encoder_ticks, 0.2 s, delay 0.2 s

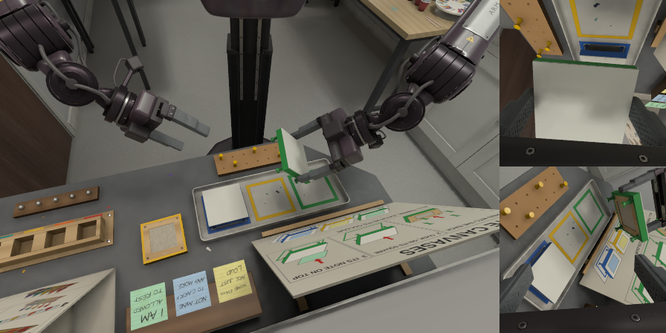R joints 78 73 -93 114 -42 29 -26, 429 -136 1015, 1 78 -63, 30 60 74, 110. L joints 80 63 -103 109 -35 24 55, 442 100 970, 0 -76 -65, 99 8 -9, 98. Torso joints 794. Base. Camera 772 -25 1415, -56 3 -83, 2 100 2
2937,2873,985,3340,1567,2378,1756,110,2957,2767,881,3284,1649,2323,2675,98,794,0,0,2048

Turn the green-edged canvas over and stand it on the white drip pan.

2989,2864,990,3377,1415,2258,1841,110,3003,2720,859,3293,1504,2187,2723,90,793,0,0,2048
